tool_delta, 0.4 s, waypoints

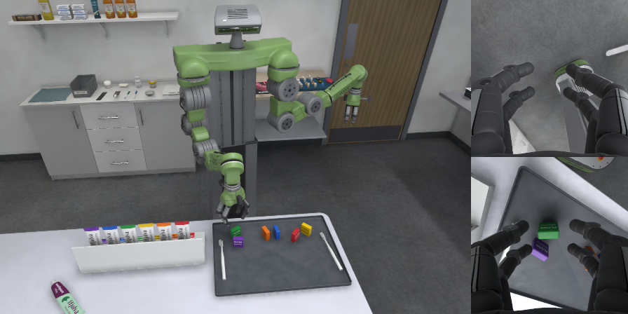R -22 910 958, 0 100 0, 81 0 59, 51, tips 19 -33 147, 18 33 147, -18 33 146, -18 -33 146. L 612 818 1621, 0 100 0, -26 0 -96, 40, tips 18 28 147, 18 -28 147, -18 -28 146, -18 28 147. Base. Camera 1005, -1 55 84, 100 1 0

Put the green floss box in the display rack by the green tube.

R500497541500500499501t500500500i500500500m500500500r500500500 L500500500500500500501t500500500i500500500m500500500r500500500 B500500500
